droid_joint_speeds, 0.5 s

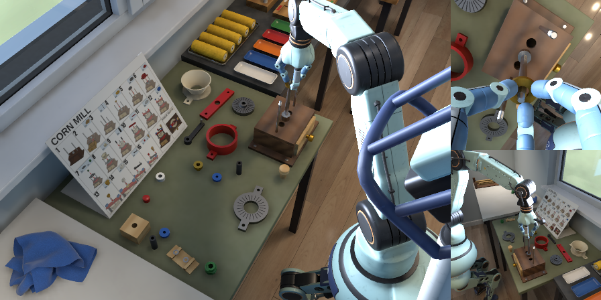R joints 68 17 93 11 64 131, 190 -458 251, 1 -4 -100, -92 40 -3, 18, tips 0 -18 146, 14 7 146, -15 9 145. Torso joints 188. Base. Camera 277 570 1190, 7 -62 -78, -99 -11 0

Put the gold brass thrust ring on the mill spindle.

[-0.04, 0.13, 0.20, 0.04, -0.33, -0.03, 0.97, 0.000, 0.000, 0.000, 0.000, 0.000, 0.000, 0.000, 0.000, 0.000, 0.000, 0.000, 0.000, 0.000]
